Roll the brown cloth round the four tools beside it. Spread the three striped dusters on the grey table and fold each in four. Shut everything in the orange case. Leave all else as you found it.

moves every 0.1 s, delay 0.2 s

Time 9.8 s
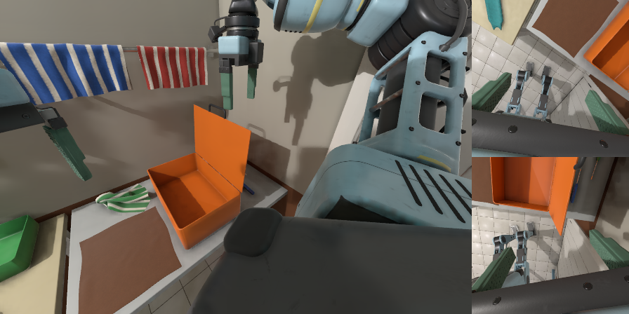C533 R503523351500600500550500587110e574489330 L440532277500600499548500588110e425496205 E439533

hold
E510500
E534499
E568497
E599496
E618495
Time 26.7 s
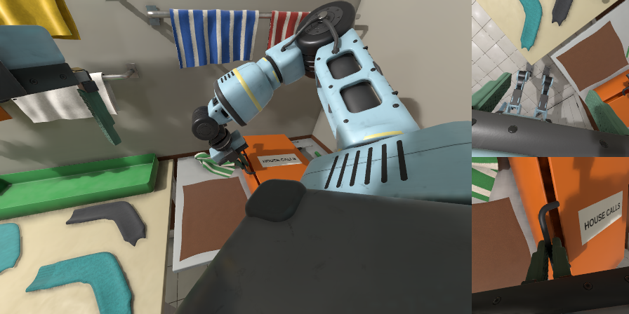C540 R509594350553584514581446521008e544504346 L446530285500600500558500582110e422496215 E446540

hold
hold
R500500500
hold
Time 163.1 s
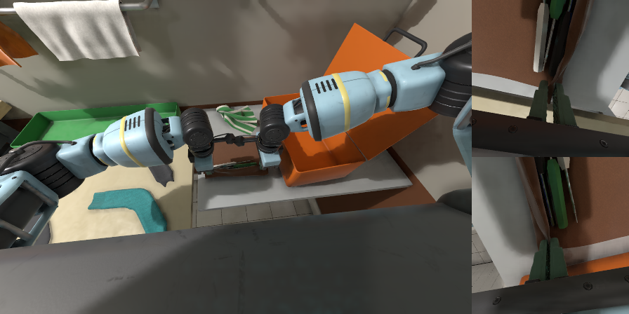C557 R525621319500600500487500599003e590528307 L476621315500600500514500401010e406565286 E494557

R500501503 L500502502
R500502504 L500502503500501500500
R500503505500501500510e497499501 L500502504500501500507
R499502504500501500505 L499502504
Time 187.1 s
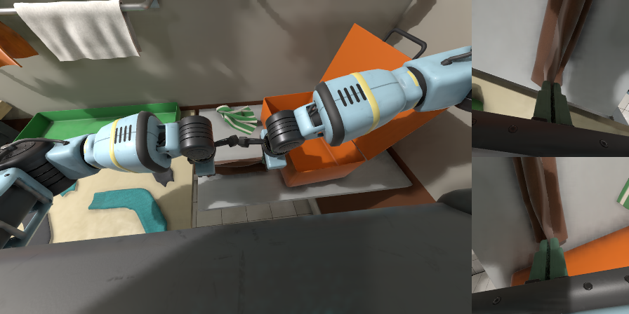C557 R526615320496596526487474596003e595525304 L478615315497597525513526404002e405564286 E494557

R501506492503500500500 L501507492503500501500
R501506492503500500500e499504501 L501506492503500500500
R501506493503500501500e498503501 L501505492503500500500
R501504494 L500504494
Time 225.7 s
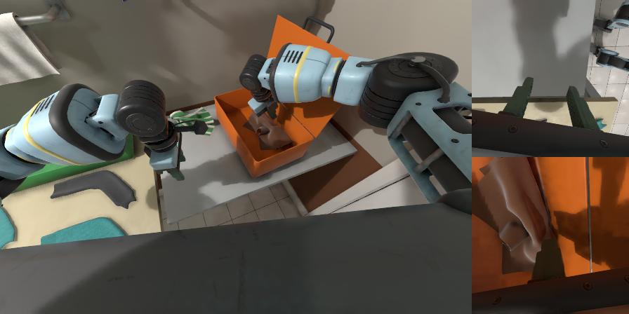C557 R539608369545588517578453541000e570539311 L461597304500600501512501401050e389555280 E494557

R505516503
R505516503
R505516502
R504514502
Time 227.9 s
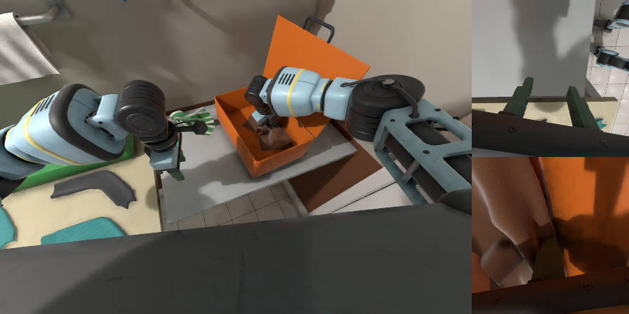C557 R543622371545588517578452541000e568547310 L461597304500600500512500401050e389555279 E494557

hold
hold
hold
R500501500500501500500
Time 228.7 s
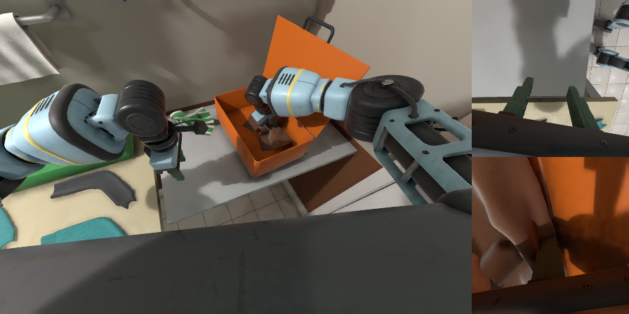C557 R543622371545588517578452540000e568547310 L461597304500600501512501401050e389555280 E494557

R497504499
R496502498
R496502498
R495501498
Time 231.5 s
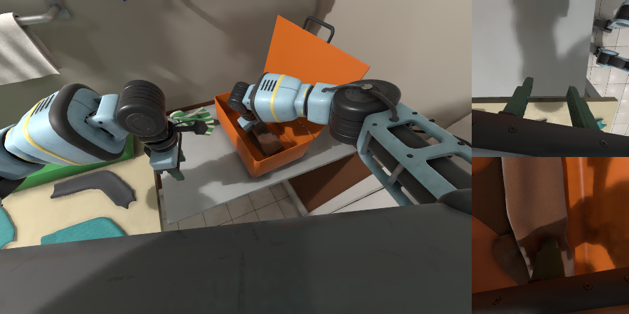C557 R530623365545588516578452540000e560549310 L461597304500600501512501401050e389555280 E494557

R498495499
R497490499
R497487499500500500510
R496485499500500501508e502488501
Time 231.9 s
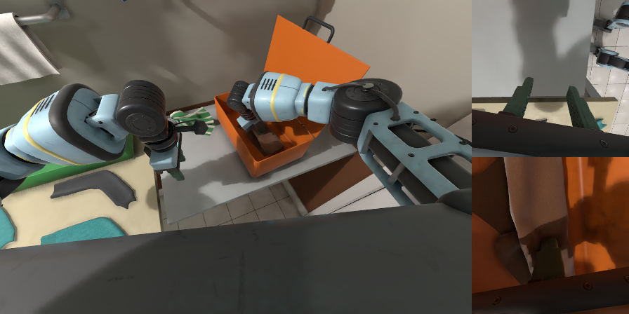C557 R529621365545588516578452540000e561548310 L461597304500600501512501401050e389555280 E494557

R496487498498500503521
R497489499496500507500
R497492499494501510539
R497494499494501512500
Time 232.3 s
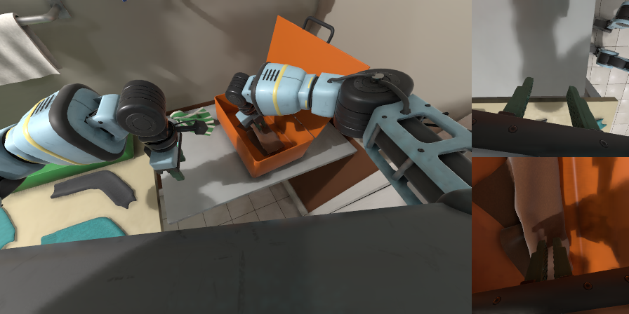C557 R527616364540590514581458541024e563544311 L461597304500600501512501401050e389555280 E494557

R498496499493501513533
R498496499492501513500
R497495500492501514529
R497495500493501513500
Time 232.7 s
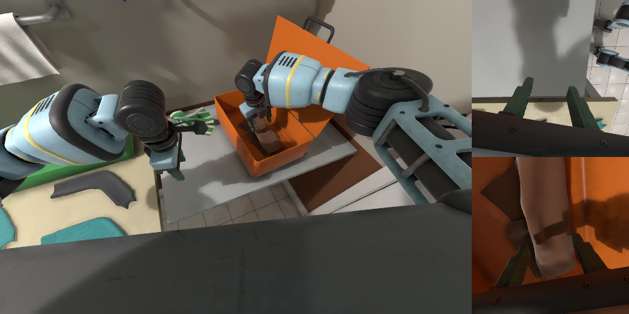C557 R526613364523597504587478543072e568544311 L461597304500600501512501401050e389555280 E494557

R498496499494501512514
R499497499495501509500
R499498500497500506500
R499499500
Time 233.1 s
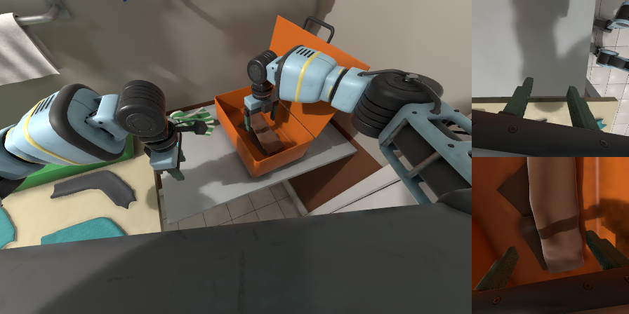C557 R525611364506600495590497543100e573545310 L461597304500600501512501401050e389555280 E494557

hold
hold
R501501500499500500500
R501504501499500499503
R501507501499500499500
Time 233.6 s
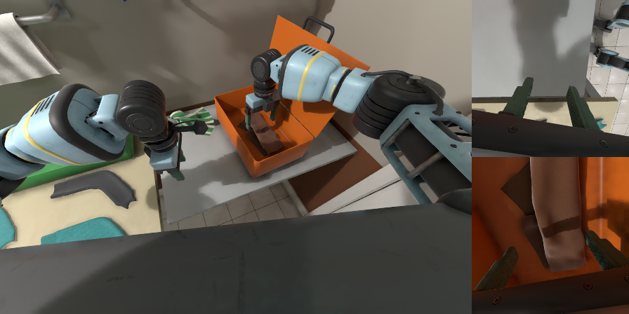C557 R525611364504600494590500544100e573546310 L461597304500600501512501401050e389555280 E494557

R502509502499500499500
R503511503498500498500
R503513503498500498503
R503513502498500499500
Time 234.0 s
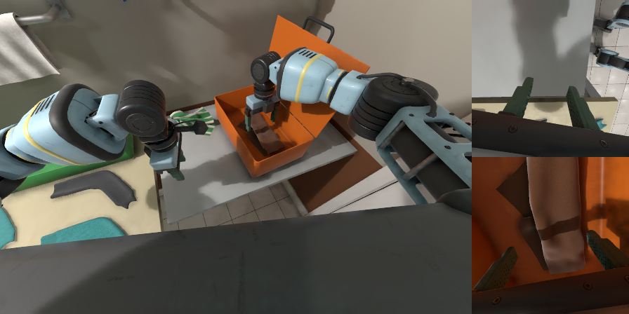C557 R526614364505600492590499543103e570548310 L461597304500600501512501401050e389555280 E494557

R503512502499500499500
R502511502499500499500
R501511501
R500510500
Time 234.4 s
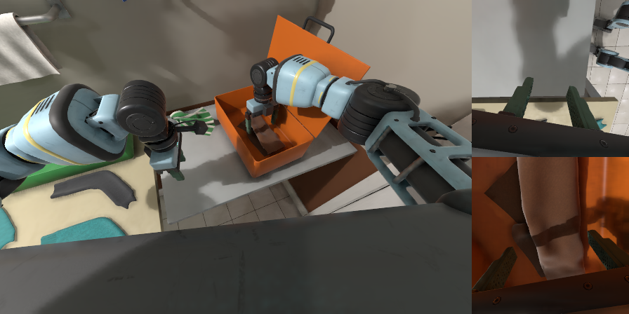C557 R527619366507599489590498543106e566551310 L461597304500600501512501401050e389555280 E494557

R500508500
R500506500
R500504500
hold
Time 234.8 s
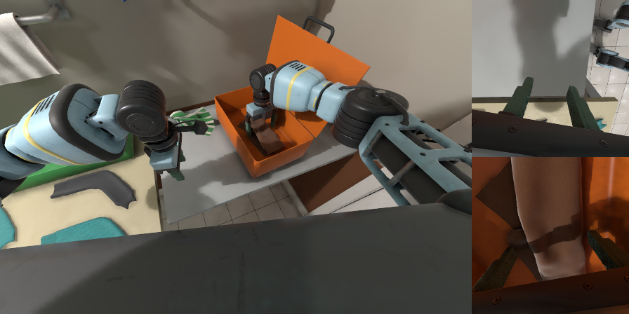C557 R527623366507599489590498544106e565553309 L461597304500600501512501401050e389555280 E494557

hold
hold
R500501500
R500503500
R500504500
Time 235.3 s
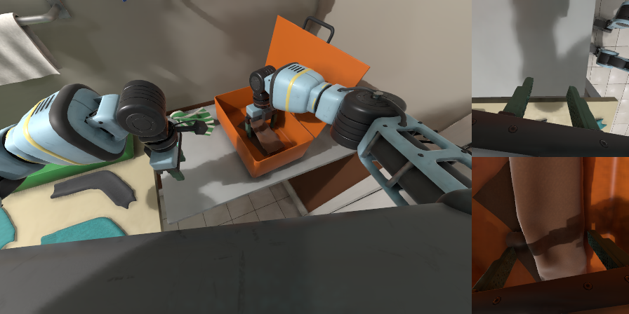C557 R527624366507599489590498544106e565553309 L461597304500600501512501401050e389555280 E494557

R500504500
R500504500e498498501
R500504500
R500503501
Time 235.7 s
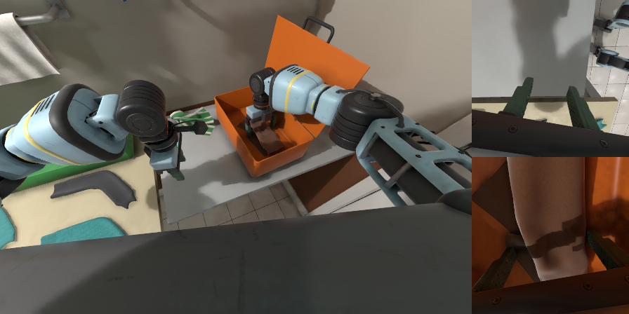C557 R527626366507599489590498544106e564553309 L461597304500600500512500401050e389555280 E494557

R500505500
R500500500
hold
hold
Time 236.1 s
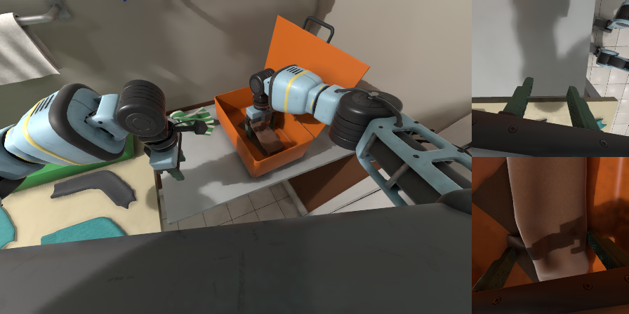C557 R527626366507599489590499544106e564553309 L461597304500600501512501401050e389555280 E494557

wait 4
R500501500
hold
R500502500
R500502500500500500495
hold
hold
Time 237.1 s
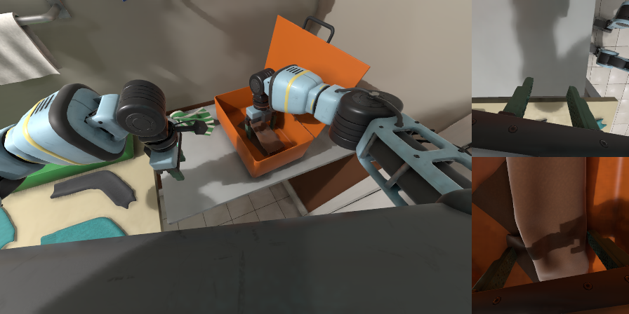C557 R527626366507599489590499544106e564553309 L461597304500600501512501401050e389555280 E494557

R501501500500500499495
hold
hold
R501502500500500499495
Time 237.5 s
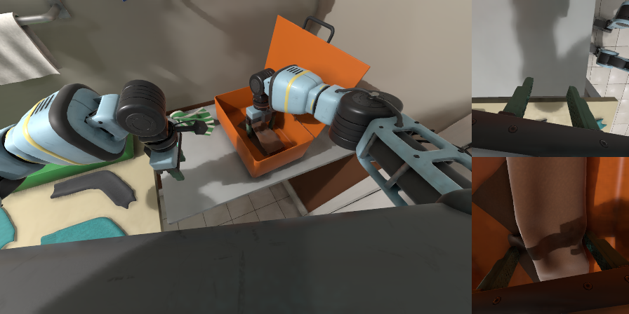C557 R527626366507599489590499544096e563553309 L461597304500600501512501401050e389555280 E494557

hold
R501501500500500500495
hold
hold
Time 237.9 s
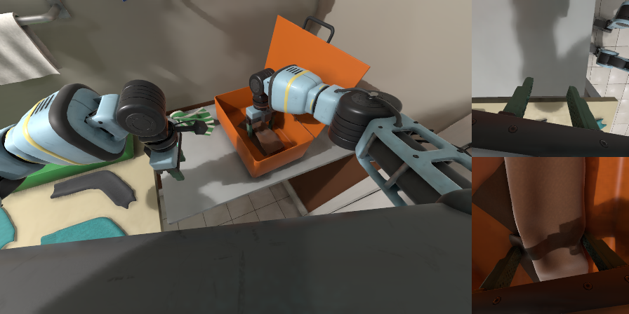C557 R527626366507599488590499544086e563553309 L461597304500600501512501401050e389555280 E494557

R500502500
R500502500500500499495
hold
R501501500500500499495
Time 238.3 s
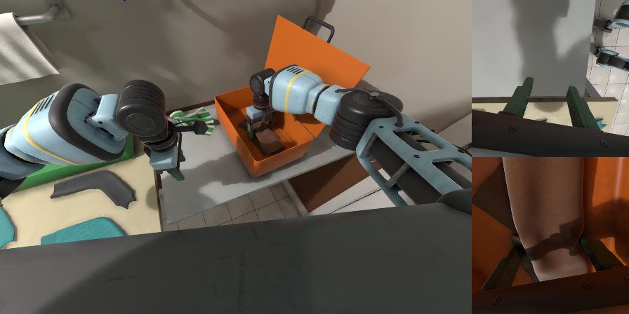C557 R527626366507599488590499544082e563553309 L461597304500600501512501401050e389555280 E494557

hold
hold
hold
hold
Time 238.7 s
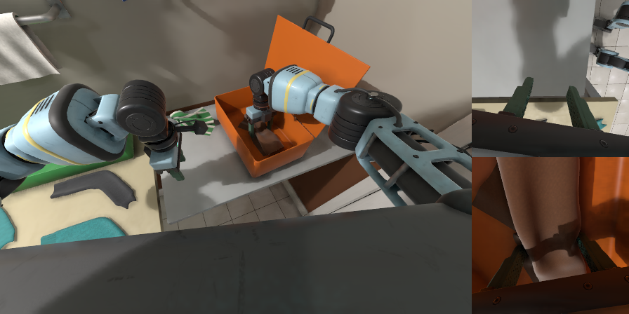C557 R527626366507599488590499544077e563553309 L461597304500600501512501401050e389555280 E494557

R500502500
hold
hold
R500501500
hold
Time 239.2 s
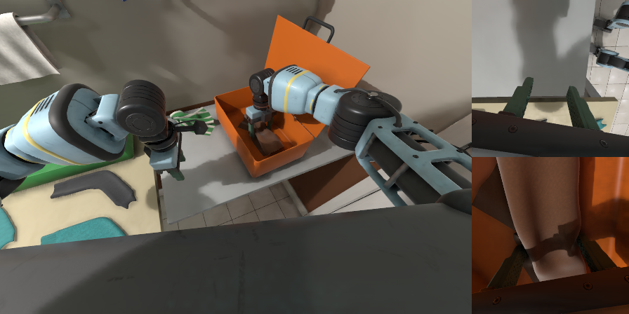C557 R527626366507599488590499544076e563553309 L461597304500600501512501401050e389555280 E494557

hold
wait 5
R501502500
hold
R500501500
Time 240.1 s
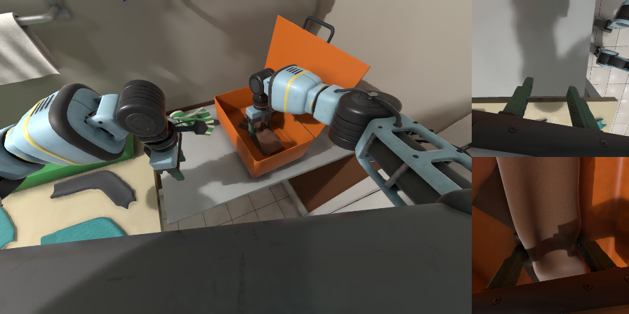C557 R527626366507599488590498544077e563553309 L461597304500600501512501401050e389555280 E494557

hold
hold
hold
hold
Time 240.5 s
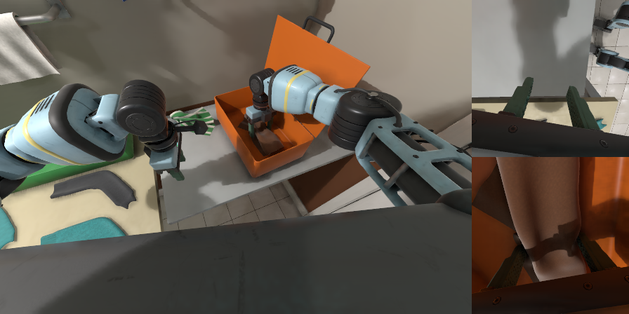C557 R527626366507599488590498544076e563553309 L461597304500600501512501401050e389555280 E494557

R501502500
hold
R500501500
hold
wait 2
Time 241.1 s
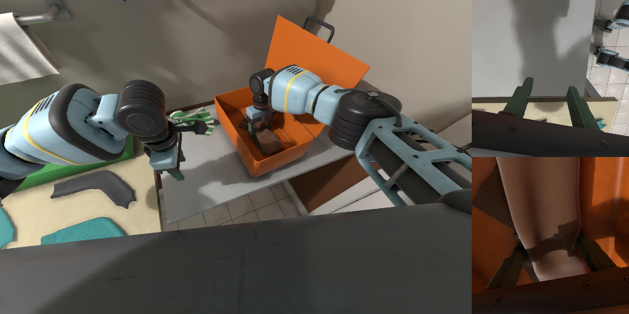C557 R527626366507599488590499544076e563553309 L461597304500600501512501401050e389555280 E494557

R500502500
hold
hold
R501501500
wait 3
R500502500
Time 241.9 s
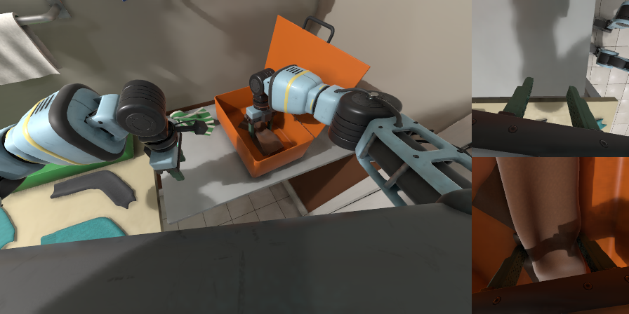C557 R527626366507599488590499544077e563553309 L461597304500600501512501401050e389555280 E494557

hold
R500501500
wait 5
R500502500
hold
hold
R500501500
R500501500501500500495
hold
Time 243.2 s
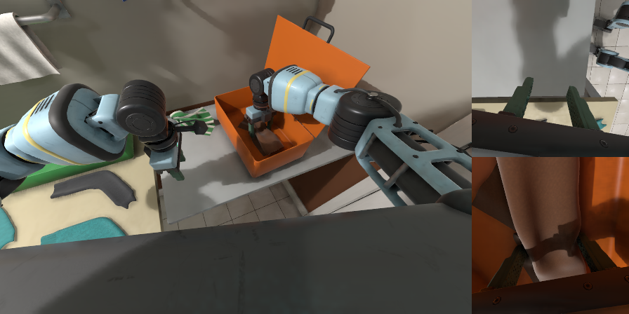C557 R527626366507599488590499544076e563553309 L461597304500600501512501401050e389555280 E494557

R501501500500501499495
hold
R500502500500500500500
hold
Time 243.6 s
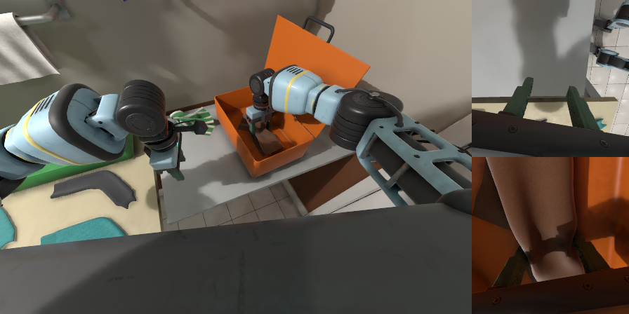C557 R527626366507599489590498543067e564553309 L461597304500600501512501401050e389555280 E494557

R501501500
hold
hold
hold
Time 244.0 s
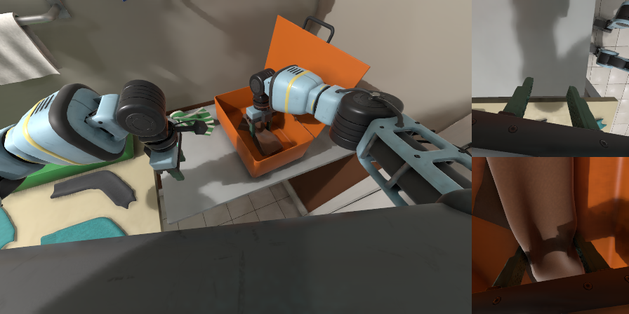C557 R527626366507599489590499543067e564553309 L461597304500600501512501401050e389555280 E494557

hold
R500502500
hold
R500501500
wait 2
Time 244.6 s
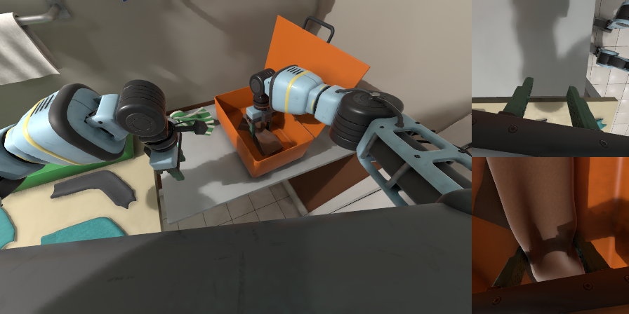C557 R527626366507599489590499543067e564553309 L461597304500600501512501401050e389555280 E494557

hold
hold
hold
R500502500
hold
R500501500
hold
hold
hold
hold
R500502500
hold
R500501500
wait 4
R500502500
hold
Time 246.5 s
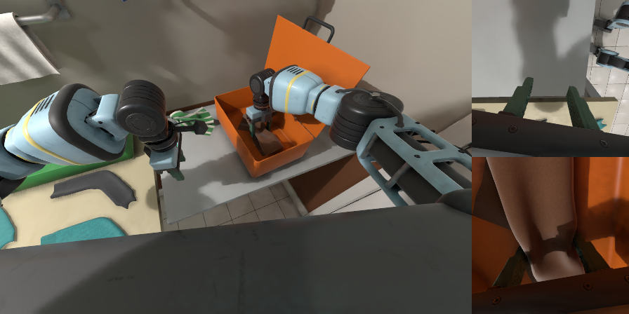C557 R527626366507599489590499543067e564553309 L461597304500600501512501401050e389555280 E494557

hold
R500501500
hold
hold
hold
hold
hold
R500502500
hold
R500501500
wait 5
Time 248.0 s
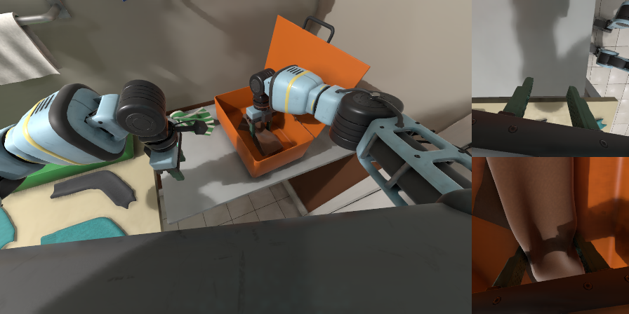C557 R527626366507599489590499543067e564553309 L461597304500600501512501401050e389555280 E494557

R500502500500500499495
hold
R500501500500500500495
hold
R501502500500500500497
hold
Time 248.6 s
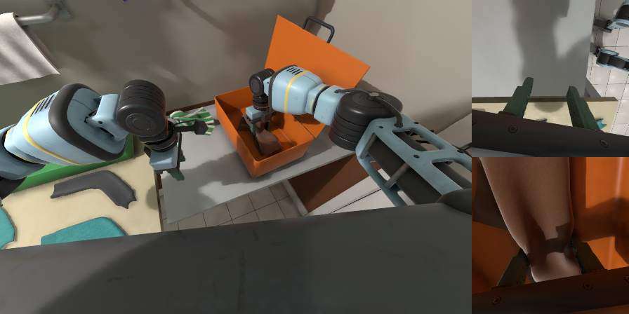C557 R527626366507599489590499543058e564553309 L461597304500600501512501401050e389555280 E494557

R500501500
hold
R500501500500500499495
hold
R501501500500500500495
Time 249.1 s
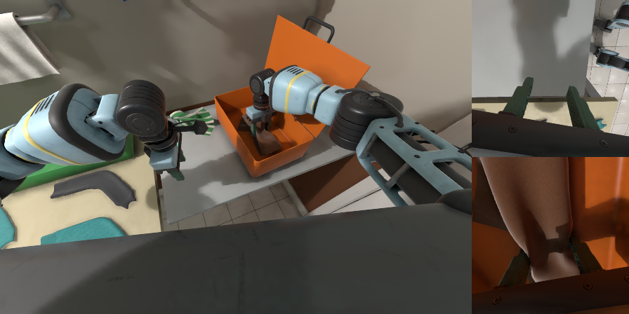C557 R527626366507599489590499543051e564553309 L461597304500600501512501401050e389555280 E494557

hold
hold
hold
R500502501500500499495
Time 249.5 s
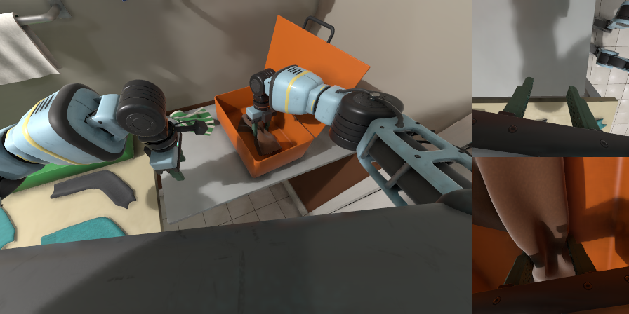C557 R527626366507599489590499543046e564554309 L461597304500600501512501401050e389555280 E494557

hold
R500501500500500500495
hold
R500502500500500500497
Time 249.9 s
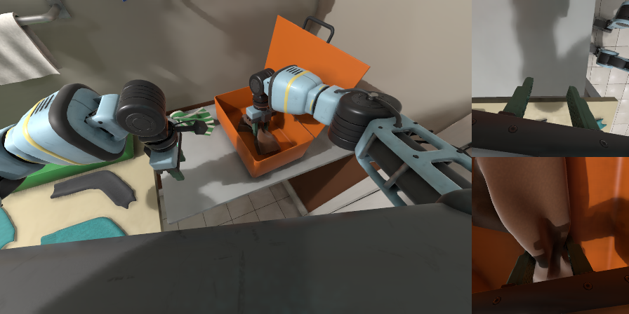C557 R527626366507599489590498543038e564554309 L461597304500600501512501401050e389555280 E494557

hold
R500501500500500499495
hold
R500501500500500500495
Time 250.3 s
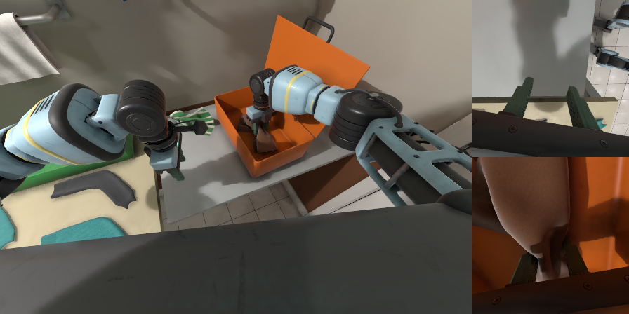C557 R527626366507599489590499543031e563554309 L461597304500600501512501401050e389555280 E494557

hold
R500501500500500500495
hold
R500501500500500500495
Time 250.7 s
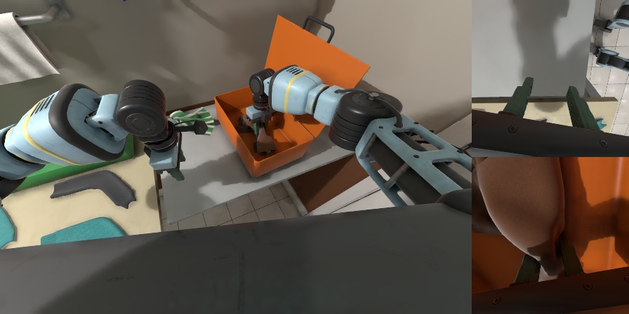C557 R527626366507599489590498543024e563554309 L461597304500600501512501401050e389555280 E494557

hold
hold
hold
R501502500500500500495
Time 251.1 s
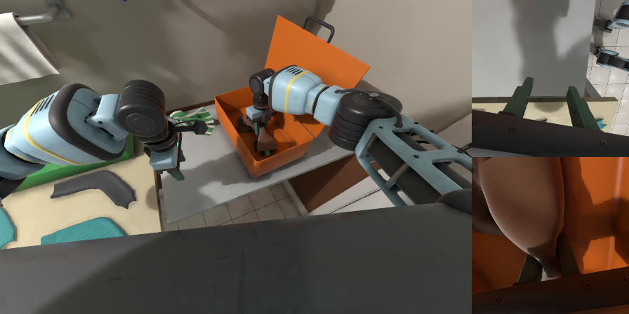C557 R527626366507599489590498543022e564554309 L461597304500600501512501401050e389555280 E494557

hold
R500501500
hold
hold
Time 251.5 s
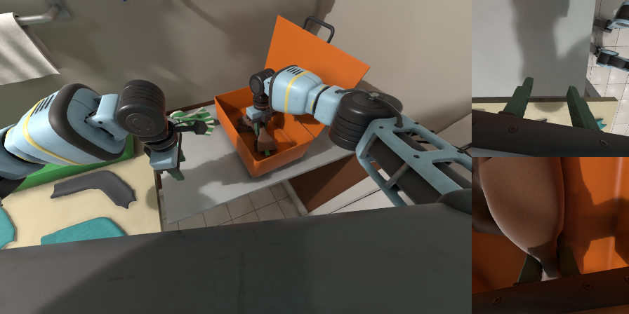C557 R527626366507599489590499543022e564554309 L461597304500600501512501401050e389555280 E494557

R500500500
R500499500501500499500
R500496500502500499500
R500493500502499499505
R499492500503499498500
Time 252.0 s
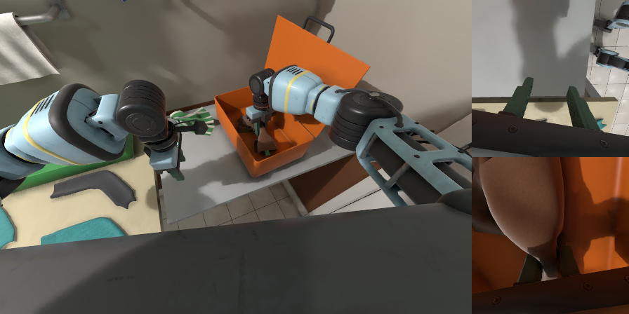C557 R527626366508599490590497543022e565553309 L461597304500600500512500401050e389555279 E494557

R499492500503500498500
R499491501503500498500
R499490501503500498500
R499491500503499498500
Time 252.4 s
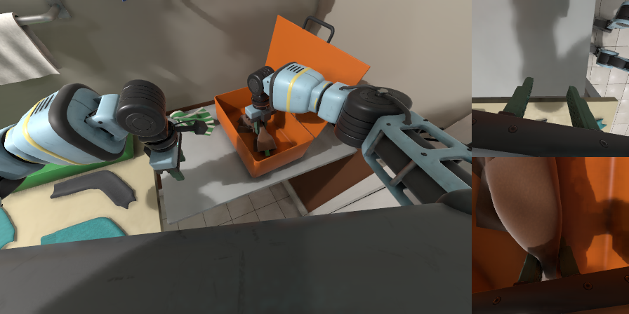C557 R527623365511599494590493543022e567551310 L461597304500600501512501401050e389555280 E494557

R499492499503499498500
R500492500
R500491500502500499500
R499491500503500498500
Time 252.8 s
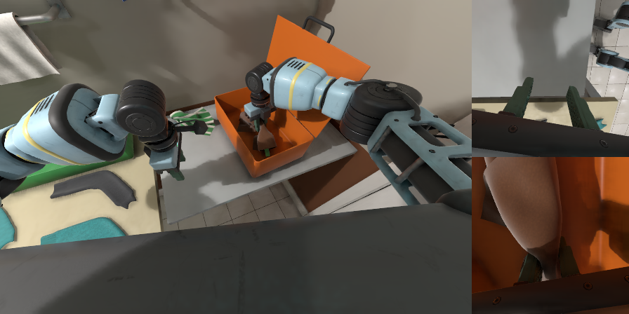C557 R526619365513599498589489544022e569548310 L461597304500600501512501401050e389555280 E494557

R499493499503500498500
R499495500
R500497500501499499500
R500498500
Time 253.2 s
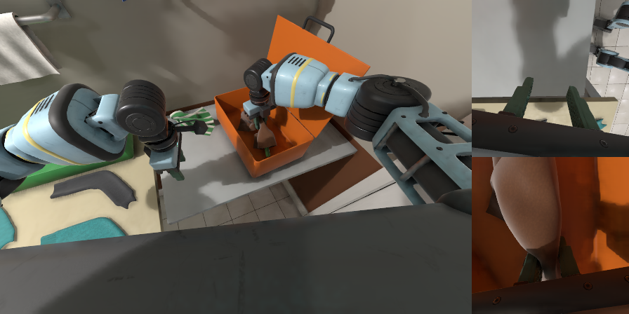C557 R526616365516599501589485543022e570547310 L461597304500600501512501401050e389555280 E494557

R500499500
hold
hold
hold
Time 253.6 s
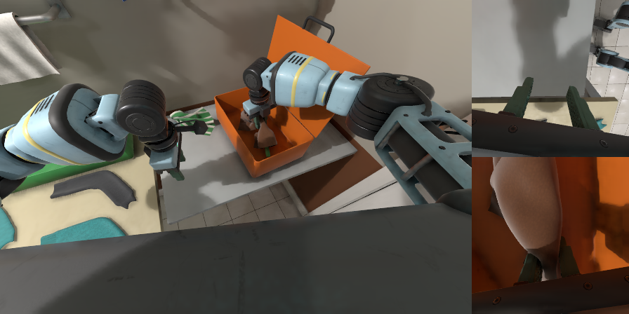C557 R526615365516599502588484544022e570546310 L461597304500600501512501401050e389555280 E494557

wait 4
R500499500
R499498500
R499495500499500499500
R499494500
